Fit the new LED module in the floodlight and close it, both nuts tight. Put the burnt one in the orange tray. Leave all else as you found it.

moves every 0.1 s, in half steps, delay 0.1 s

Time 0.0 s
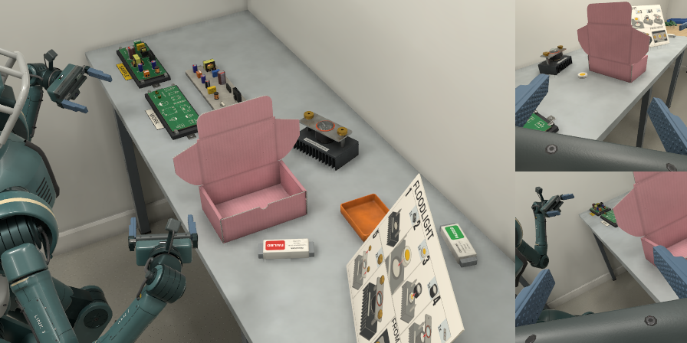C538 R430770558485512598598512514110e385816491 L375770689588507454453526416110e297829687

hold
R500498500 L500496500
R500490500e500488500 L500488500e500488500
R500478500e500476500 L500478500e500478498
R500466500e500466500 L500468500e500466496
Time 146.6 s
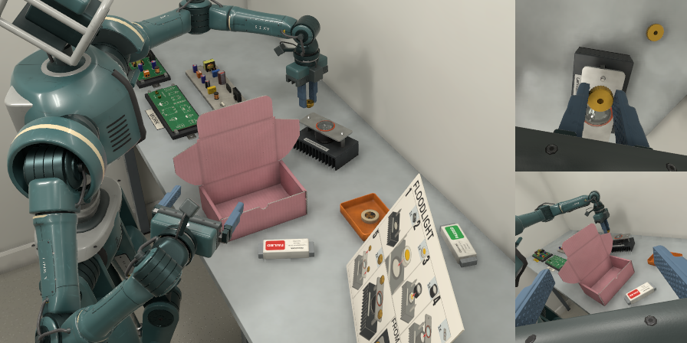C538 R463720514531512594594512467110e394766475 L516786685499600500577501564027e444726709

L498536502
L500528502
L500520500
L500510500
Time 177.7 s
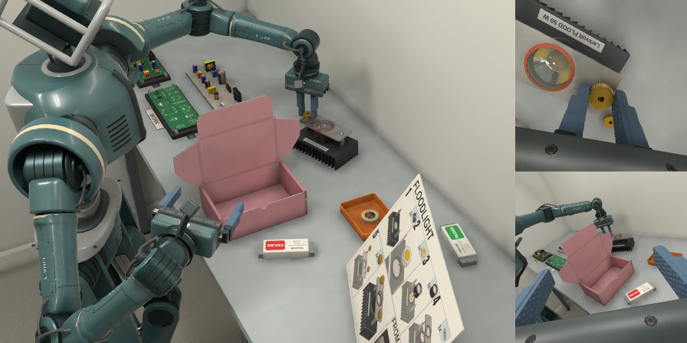C538 R463720514531512594594512467110e394766475 L516795685499600499414500551026e445727709

L500500504500610496500
L498500502502604498500
L498500502502568498500
hold
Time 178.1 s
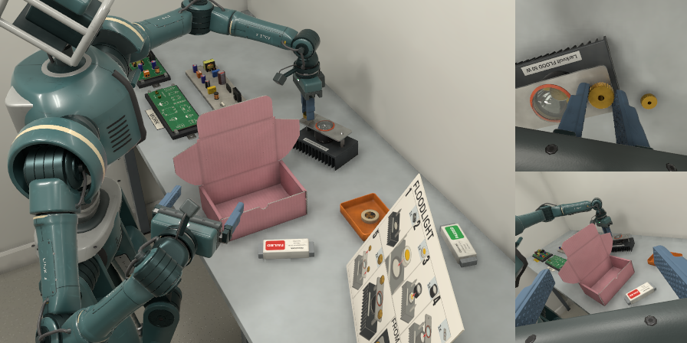C538 R463720514531512594594512467110e394766475 L516795685500600500483500599027e445726709

hold
hold
L498500502500520500500
L498500502500534500500
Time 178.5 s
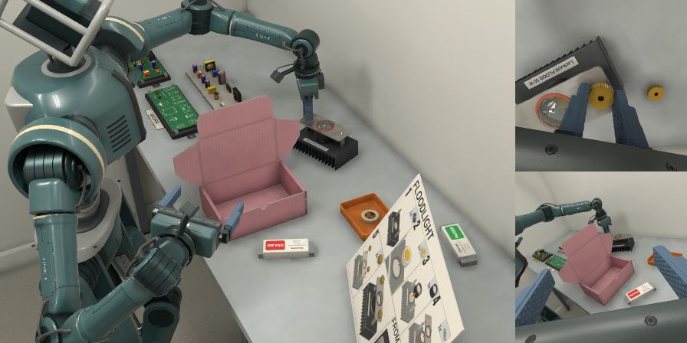C538 R463720514531512594594512467110e394766475 L516795685500600500493500600026e445726709

L500500500500528500500
hold
hold
L502500498498504500516
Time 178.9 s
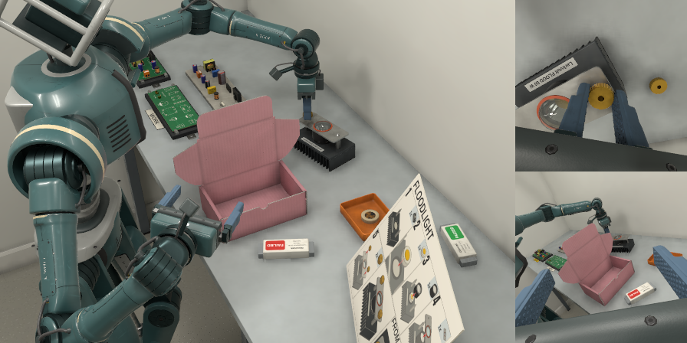C538 R463720514531512594594512467110e394766475 L515795686499600500509500600027e445726709

hold
L500500500
hold
hold
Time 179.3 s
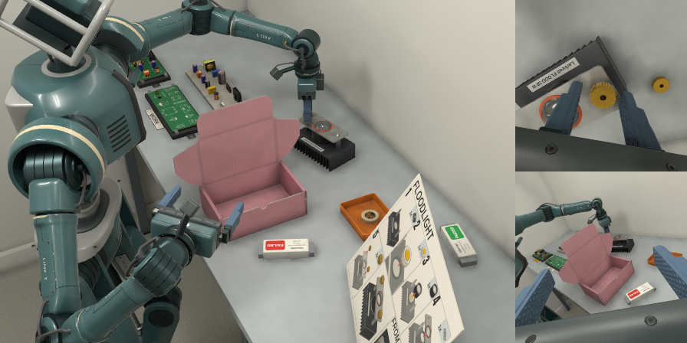C538 R463720514531512594594512467110e394766475 L516795685499600499510501599043e445726709

hold
L500480500500498500500
L506462501500492500500
L525464510500466500500
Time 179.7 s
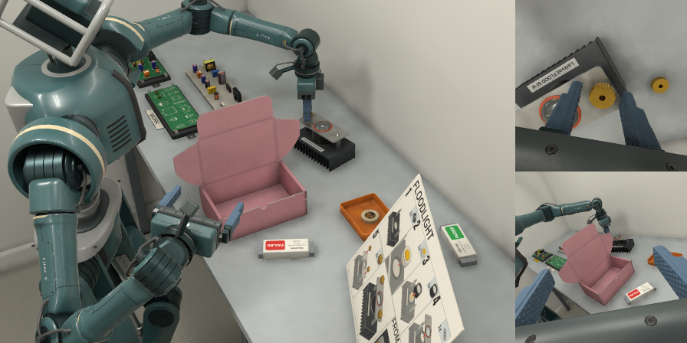C538 R463720514531512594594512467110e394766475 L516794685499600499510501600043e445726709

L544480518500440500500
L556498523500422502500
L561512524500416502500
L555522525500414502500
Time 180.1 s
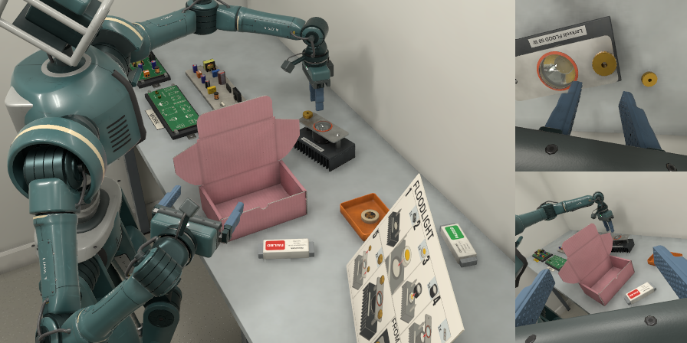C538 R463720514531512594594512467110e394766475 L524788689499600499472501596043e450725705

L545524528500414500500
L529526529500414500500
L515524531500414502500
L499524534500414502500
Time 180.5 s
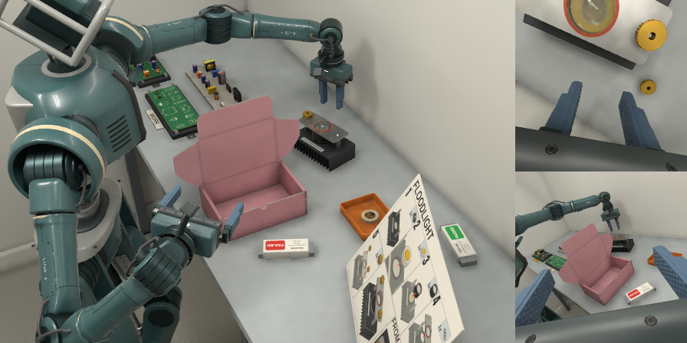C538 R463720514531512594594512467110e394766475 L533792694500600499425501566043e458728696

L487522535502414500500
L470522539502414500500
L456524539500414502500
L450530539498416502500
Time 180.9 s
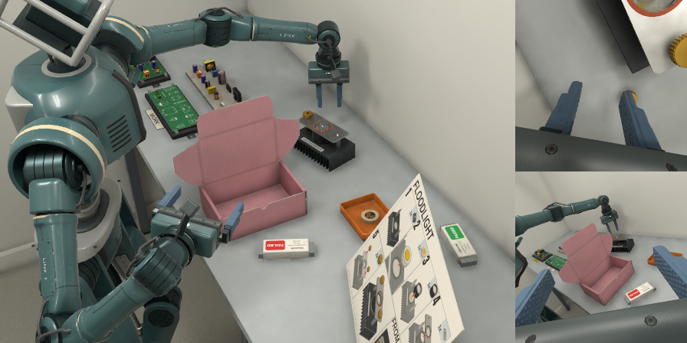C538 R463720514531512594594512467110e394766475 L532797701500600500400500509043e456730698

L451536535498420502500
L461542528500436500500
L474542519500456500500
L487528509500478500500
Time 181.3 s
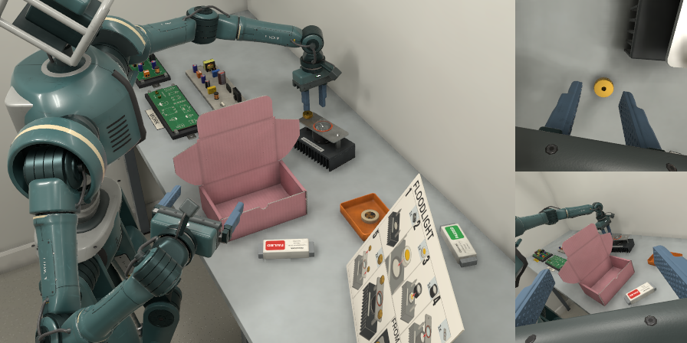C538 R463720514531512594594512467110e394766475 L521806709501600500415500448043e447732706

L496510502500492500500
Le504494500
hold
hold
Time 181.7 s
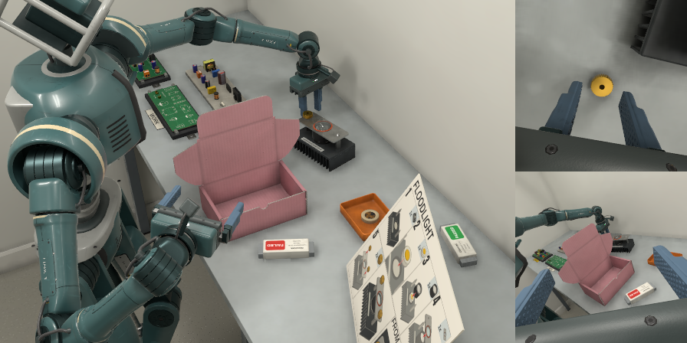C538 R463720514531512594594512467110e394766475 L519809710501600500421500439043e446733706

hold
L500516498
L500532498
L500538498
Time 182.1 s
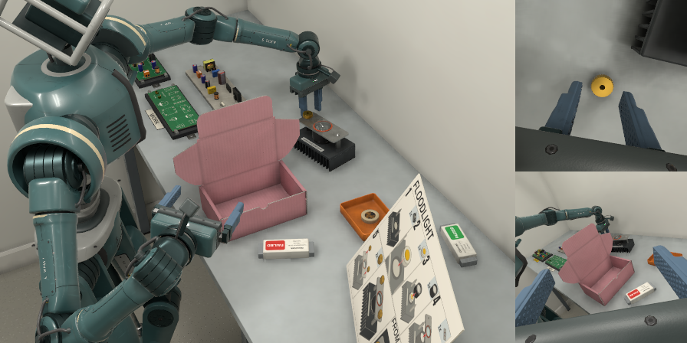C538 R463720514531512594594512467110e394766475 L519810710501600500421501439043e446733706

L500532498
L500518500
hold
hold
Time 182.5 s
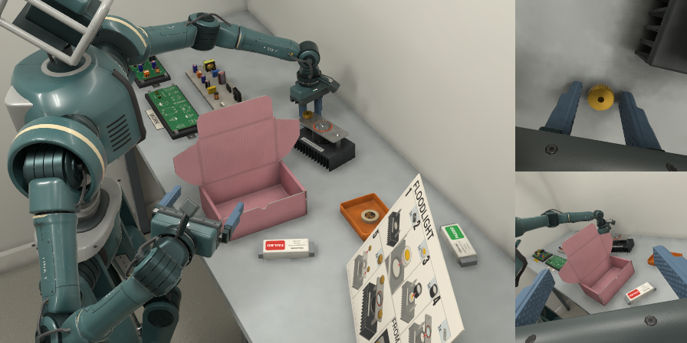C538 R463720514531512594594512467110e394766475 L519817710501600500420500439043e448736704

L500500500500500500460
L500500500500500500460
L500500500500500500463
hold
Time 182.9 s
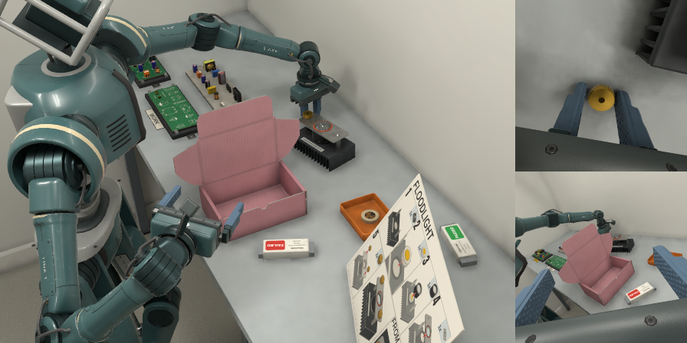C538 R463720514531512594594512467110e394766475 L519817710501600500420500439033e448736704

hold
hold
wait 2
L498478496500496500500
L491456489500488500500
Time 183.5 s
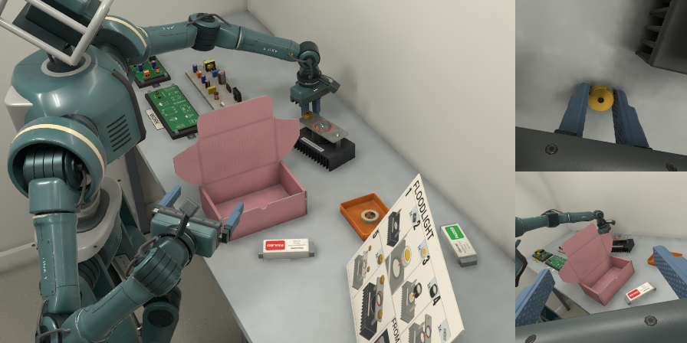C538 R463720514531512594594512467110e394766475 L519817710501600500421500439026e448736704

L473442471500460502500
L453442448498432502500
L443448435498418502500
L439458430498410504500
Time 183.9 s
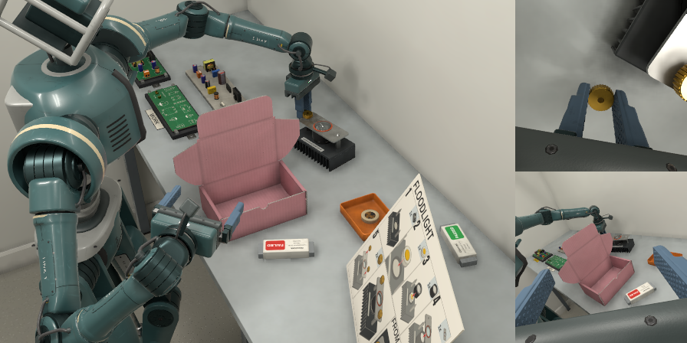C538 R463720514531512594594512467110e394766475 L512805702501600500446501416026e441730711

L441464427498406504500
L445468431498408502500
L455470434498408502500
L470470439500406504500
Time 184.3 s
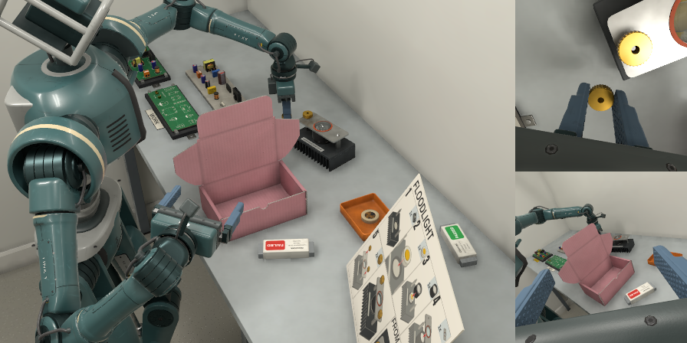C538 R463720514531512594594512467110e394766475 L501798689501600500502500400026e432726716

L486470443500406504500
L503470447498408502500e523496490
L520472454498408502500
L536470458500406502500
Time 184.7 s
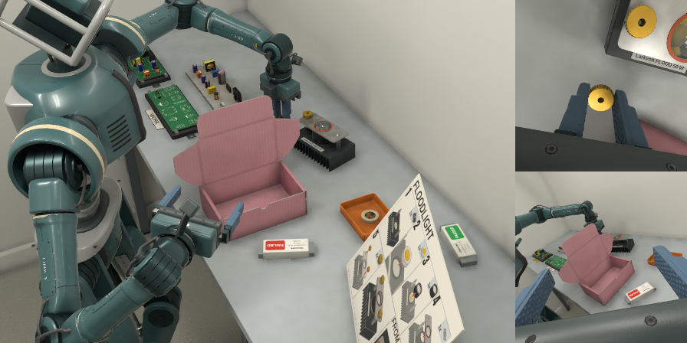C538 R463720514531512594594512467110e394766475 L498791676501600501571500429026e434725716

L553470463500408502500
L567470467500408502500
L580472472500408502500
L586474475500408500500
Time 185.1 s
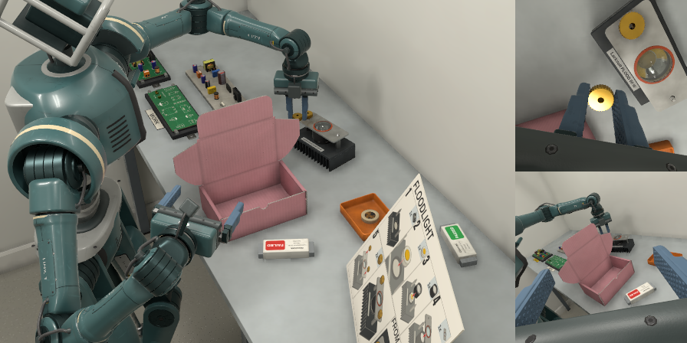C538 R463720514531512594594512467110e394766475 L508785669499600501598501481026e445726709

L590480475500408500500
L586488477500412500500
L570506481500428500500
L549520487500448500500
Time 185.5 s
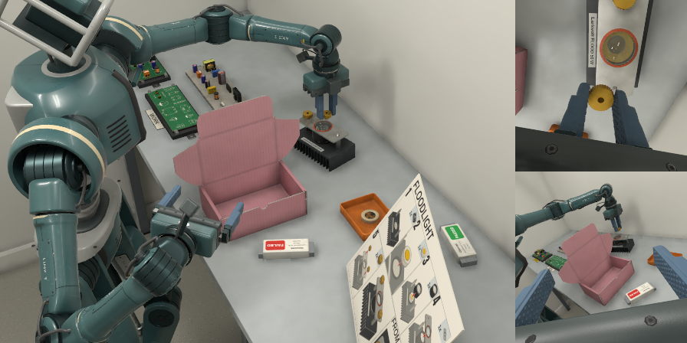C538 R463720514531513594594512467110e394766475 L527781664499600500589501546026e459727695

L525518493500472500500
hold
hold
L500500500
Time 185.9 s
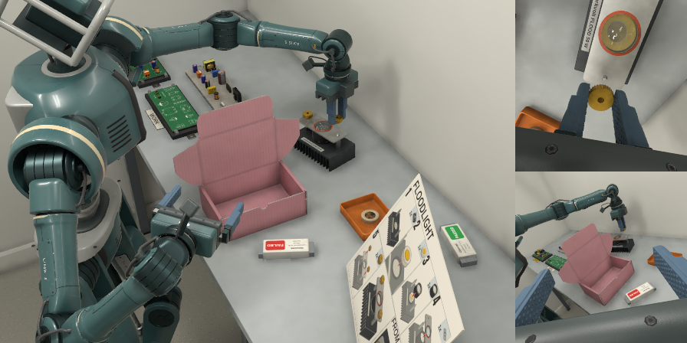C538 R463720514531513594594512467110e394766475 L533784662499600500575501566026e463728689

hold
hold
hold
L500518502
L502536504
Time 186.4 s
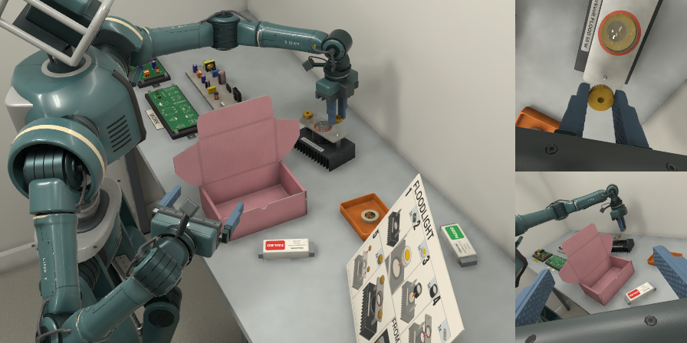C538 R463720514531512594594512467110e394766475 L534784662499600500575501566026e463728689

L502542504
L502536502
L500528500
L500520500
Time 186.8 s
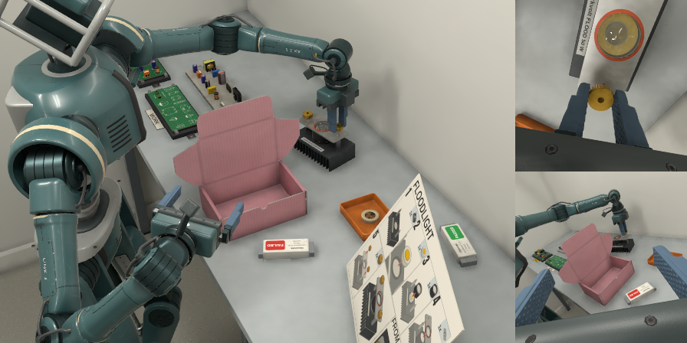C538 R463720514531512594594512467110e394766475 L534792662499600500575501566026e463731688

L500510500
hold
hold
L500502498
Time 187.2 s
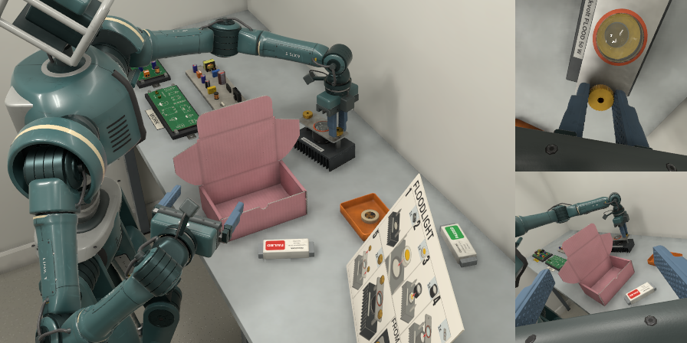C538 R463720514531512594594512467110e394766475 L534794662499600500575500566027e463732687

L500504498
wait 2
L500504498500542498500
L500504498500588498500
L500504498500608498500
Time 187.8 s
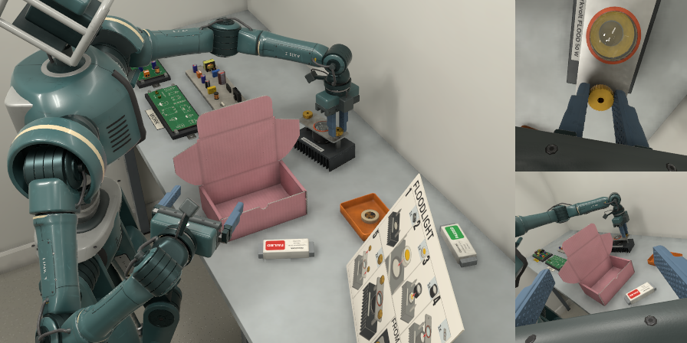C538 R463720514531512594594512467110e394766475 L534794662500600501582500558027e463732688

L500504498500608498500
L498504498500610498500
L498504498500612498500
L498504498500610498500
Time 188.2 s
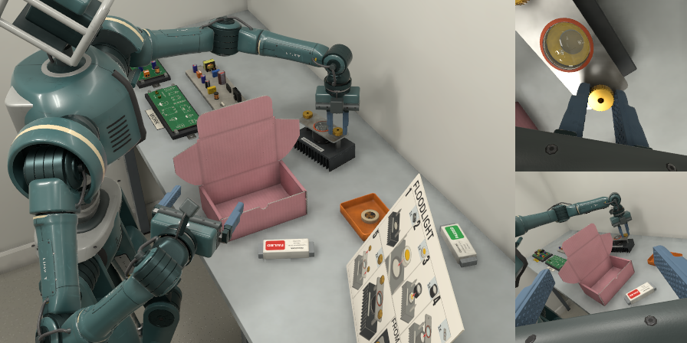C538 R463720514531512594594512467110e394766475 L534794663500600501596500473026e463732688

L498504498500610498500
L498504498500610498500
L496504498498610498500
L496504498498610498500e497492506
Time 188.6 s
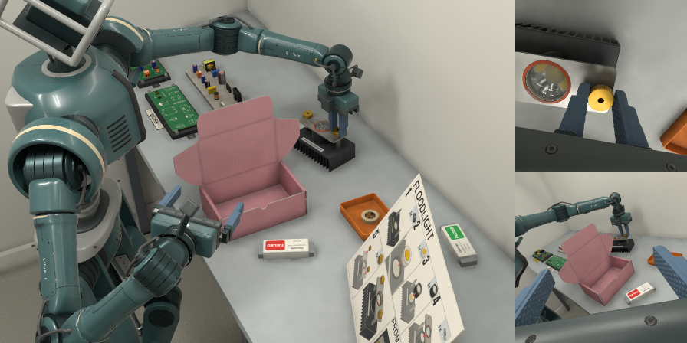C538 R463720514531512594594512467110e394766475 L534794662500600501549501413026e464731687

L496504498498610498500
L496504498498610498500
L496504500500610498500
L496504500500610498500
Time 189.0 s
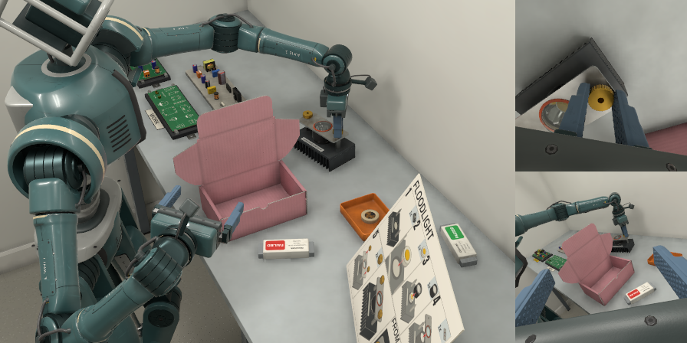C538 R463720514531512594594512467110e394766475 L534794662501600501471501404026e464730688

L496504500500610498500
L496504500500610498500
L496504502500610500500
L496504502500610500500
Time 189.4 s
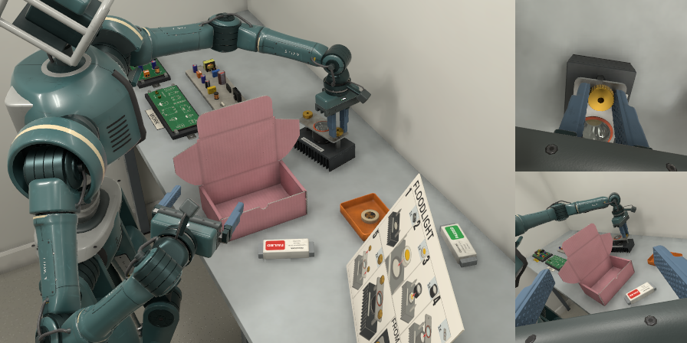C538 R463720514531512594594512467110e394766475 L534794662501600500417501445026e463729688

L496504502500610498500
L498504502500610498500
L498504502500608496500
L498504502500610496500
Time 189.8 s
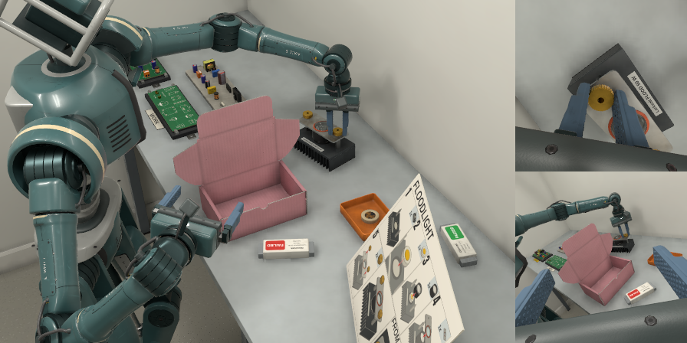C538 R463720514531512594594512467110e394766475 L534794662500600499405500531026e464729688

L498504502500610496500
L500504502500610496500
L500504502500608496500
L500502500500610496500
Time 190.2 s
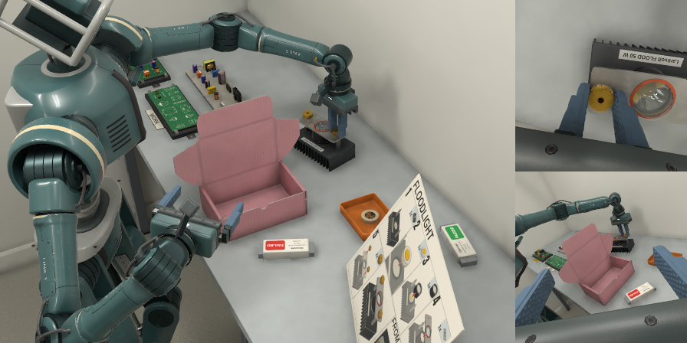C538 R463720514531512594594512467110e394766475 L534794662499600500455500589026e464729688

L500500500500602496500
L500496500498566498500
L500494500498526498500
L500492500
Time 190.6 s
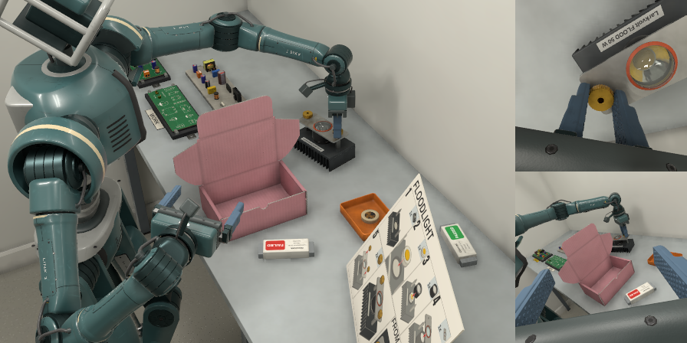C538 R463720514531512594594512467110e394766475 L534794662499600500512500599026e464728688

hold
hold
L500494498498500500510
L500494498500500500509
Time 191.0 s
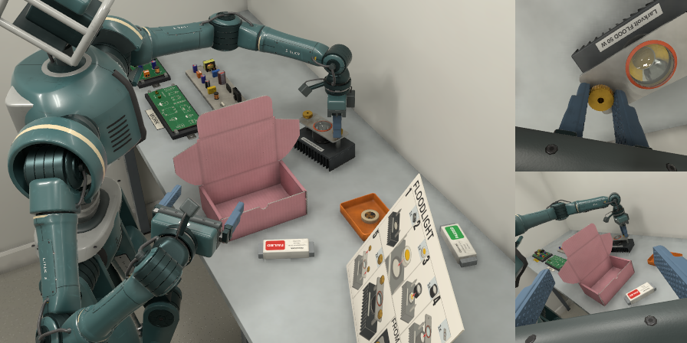C538 R463720514531513594594512467110e394766475 L534794662500600500513500599026e464728688

hold
hold
L500504502498476502500
L500502502498434502500
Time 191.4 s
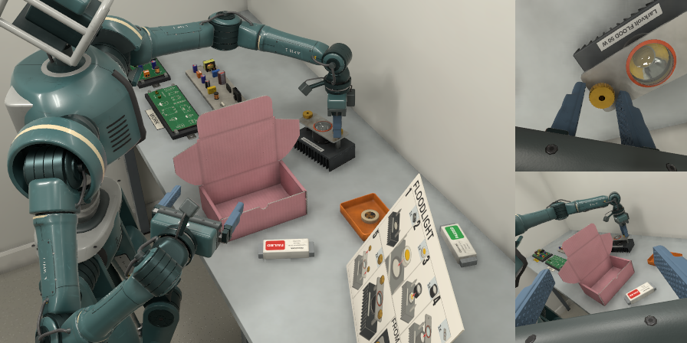C538 R463720514531512594594512467110e394766475 L534793662500600500511500599035e464728688

L500500500500402502500
L500500500500394502500
L500502500500392502500
L500502500500392502500e500496502
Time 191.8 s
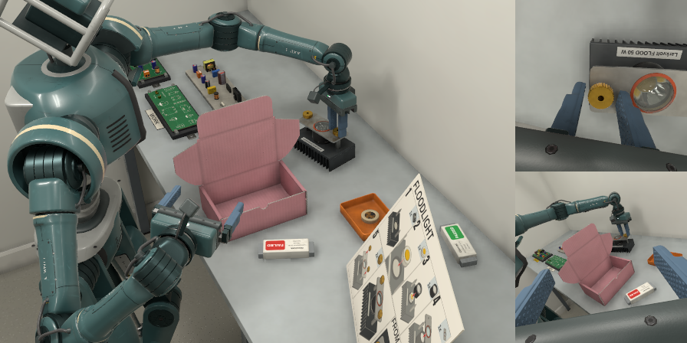C538 R463720514531512594594512467110e394766475 L534794662500600499454501589035e464728688

L500500500500392504500
L500498500500392502500
L500500500500392502500
L500502500500390502500
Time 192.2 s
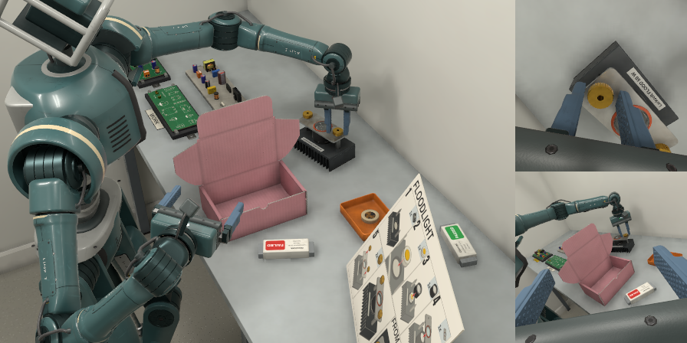C538 R463720514531512594594512467110e394766475 L534794662500600500402500520035e464728688

L500500500500392502500
L500500500500392502500
L500500500500392502500
L500502500500392502500
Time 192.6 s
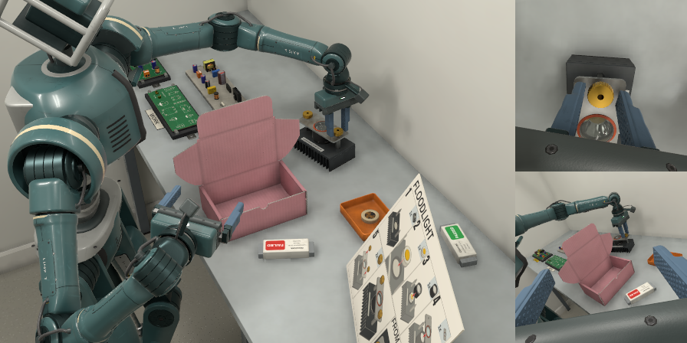C538 R463720514531512594594512467110e394766475 L534794662501600500412501452035e463729689

L500502500500392502500
L500500500498392502500
L500500500498392502500
L500500500500392504500
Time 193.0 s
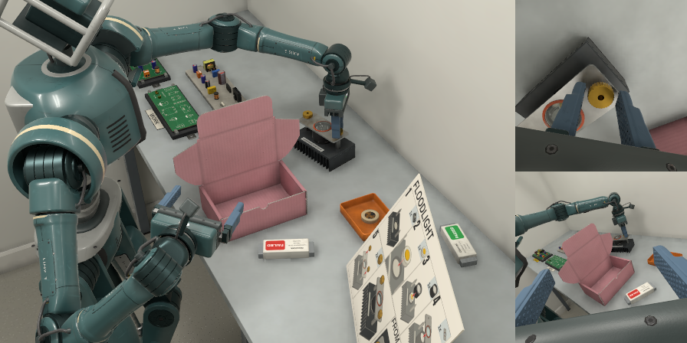C538 R463720514531512594594512467110e394766475 L534794662501600500482500402035e463729689

L500500500500392504500
L500500500500392502500
L500500502500392502500
L500500500500392502500
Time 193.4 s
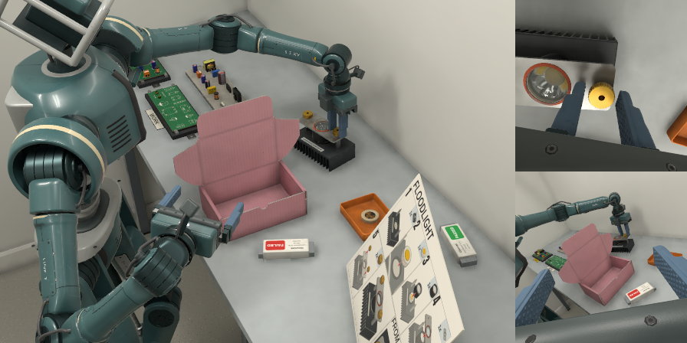C538 R463720514531512594594512467110e394766475 L534794662500600500557500418035e463730688

L500500500500390502500
L498502500500392504500
L498502500500392504500
L500500500500392502500
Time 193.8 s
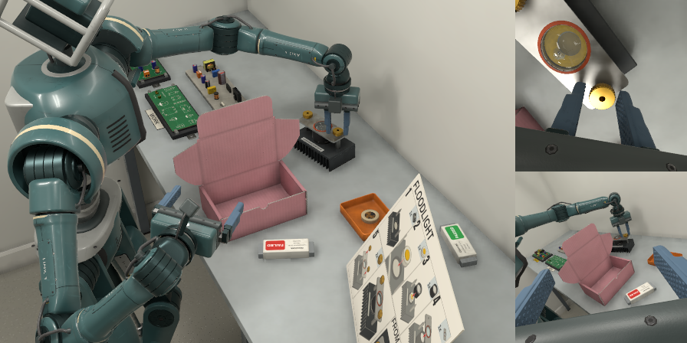C538 R463720514531512594594512467110e394766475 L534794662500600500599500484035e463731688

L500500500500414502500
L500500500500458502500
hold
hold
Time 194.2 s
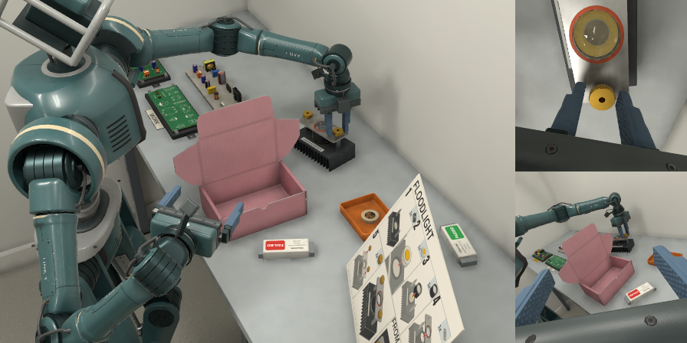C538 R463720514531512594594512467110e394766475 L534794662499600500595501532035e463732688

L500500500500500500465
hold
hold
hold
